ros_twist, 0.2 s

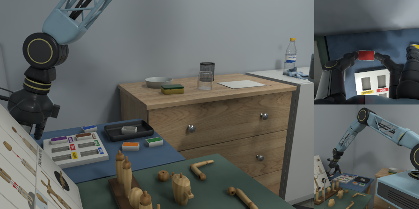R 952 91 45, 37 7 -93, 33 -94 6, 44, tips 0 -35 176, 30 113 166, 0 32 178, -30 113 166. Base. Camera 540 679 349, 9 -96 -28, -100 -9 -1

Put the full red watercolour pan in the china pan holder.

twist: {linear: {x: -0.100, y: -0.067, z: 0.019}, angular: {x: -0.21, y: 0.23, z: 1.13}}
gripper: {position: 0.029}
thumb: {thumb_x: 0.000, thumb_y: 0.000, thumb_z: 0.000}
index: {index_x: 0.000, index_y: -0.009, index_z: 0.004}
middle: {middle_x: 0.000, middle_y: 0.000, middle_z: 0.000}
ring: {ring_x: 0.000, ring_y: 0.018, ring_z: -0.015}
cmd_vel: {linear: {x: 0.000, y: 0.000}, angular: {z: 0.00}}
